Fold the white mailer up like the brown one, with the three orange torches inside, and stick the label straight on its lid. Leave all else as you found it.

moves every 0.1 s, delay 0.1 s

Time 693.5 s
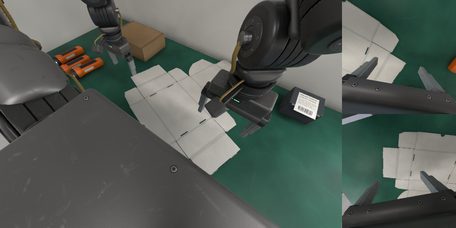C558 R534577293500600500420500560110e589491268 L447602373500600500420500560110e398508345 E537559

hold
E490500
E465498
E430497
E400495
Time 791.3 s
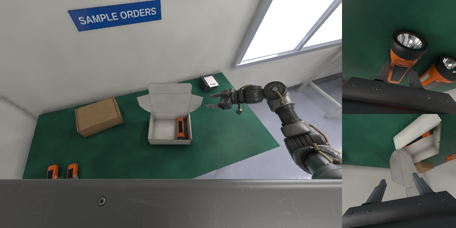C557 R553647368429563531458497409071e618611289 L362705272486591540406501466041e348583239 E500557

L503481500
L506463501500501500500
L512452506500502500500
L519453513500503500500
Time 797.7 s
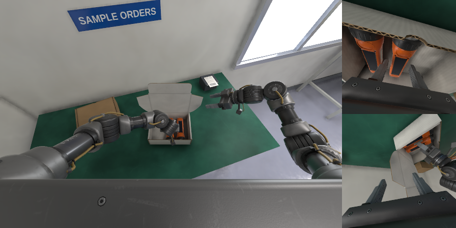C557 R553647368428563531458497409071e618611289 L497693350500591542400500499055e433612309 E500557

L461467493500496500500e468503494
L447485490500494500500e458506488
L438498488500493501500e452505485
L436501488500493501504e449503483
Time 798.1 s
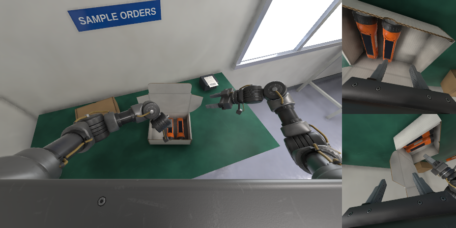C557 R553647368428563531458497409071e618611289 L482682347498591542400501493058e418614305 E500557

L437501488500493500500e449499482
L438502487499493500500e448496480
L438501487500493500500e448492479
L439502486500493500503e449489477
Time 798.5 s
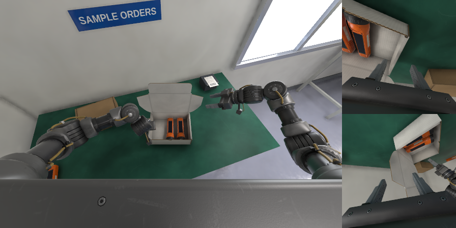C557 R553647368428563531458497409071e618611289 L458682342494591541401501484062e398612297 E500557

L440502483500494500500
L442502480500495500500
L443502475500496500500
L444502471500496500500
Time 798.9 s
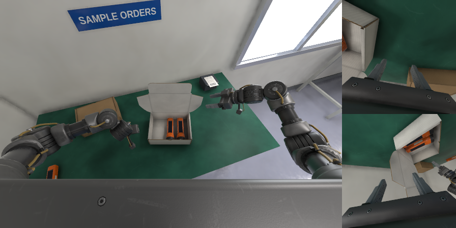C557 R553647368429563531458497409071e618611289 L435683335491591541403501476065e378607285 E500557

L447502467500497500500e454474462
L450503464500497500500
L450503463500497500500
L451503462
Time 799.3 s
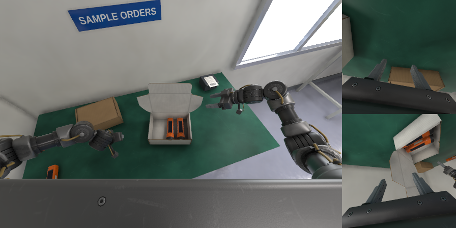C557 R553647368428563531458497409071e618611289 L415684322489591540404500472065e361597270 E500557

L451502462500498500500
L451502462500498500500
L451503462500497500500
L451503463
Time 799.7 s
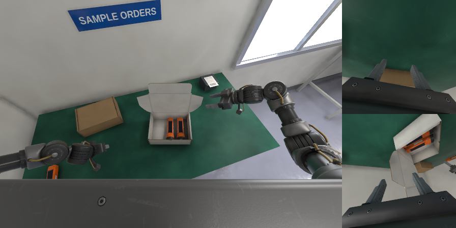C557 R553647368428563531458497409071e618611289 L396685307487591539405500469065e350585254 E500557

L451503463501497500500
L450502463
L451503462500497500500
L451503463
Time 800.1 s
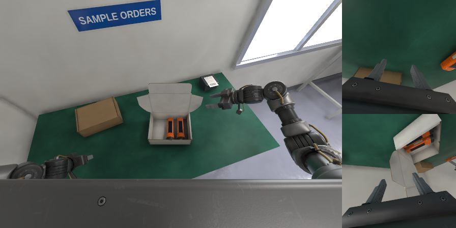C557 R553647368428563531458497409071e618611289 L377686293486591539406500466065e345573244 E500557

L451503462500498500500
L451502463500498500500
L451503462500497500500
L451503462500497500500
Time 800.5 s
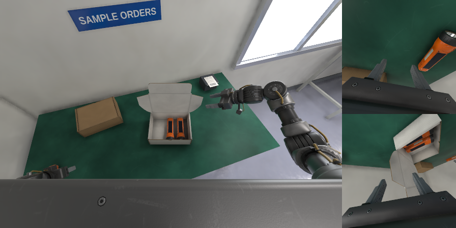C557 R553647368429563531458497409071e618611289 L358687278485591539407500463065e343565239 E500557

L451503461500497500500
L455502465
L470501476
L487501490
